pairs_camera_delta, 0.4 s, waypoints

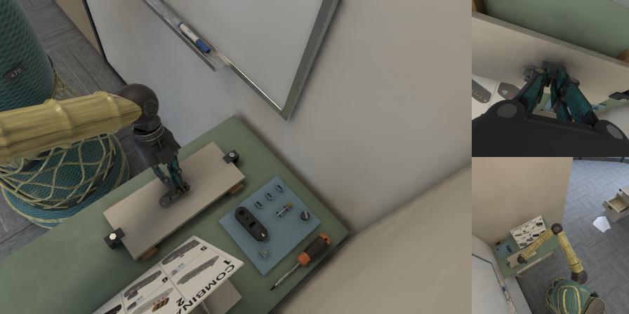R -165 59 805, 18 73 66, 76 -52 38, 14. Base. Camera 1595, 10 -48 -87

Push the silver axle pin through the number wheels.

position x=+16 y=-12 z=-25 rotation rx=+2.4 ry=+2.0 rz=+3.1 | base forward=+0 left=+0 turn_left=+0.0
